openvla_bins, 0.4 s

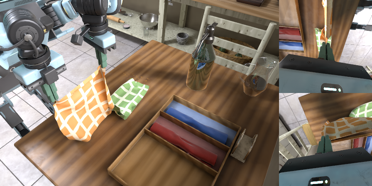R -249 10 591, 0 71 70, 61 -56 56, 1. L -126 -102 708, 1 71 71, -71 -50 50, 2. Base. Camera 1446, 0 -71 -71

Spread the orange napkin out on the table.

112 121 132 128 140 140 0 123 134 131 128 134 135 12 128 128 128
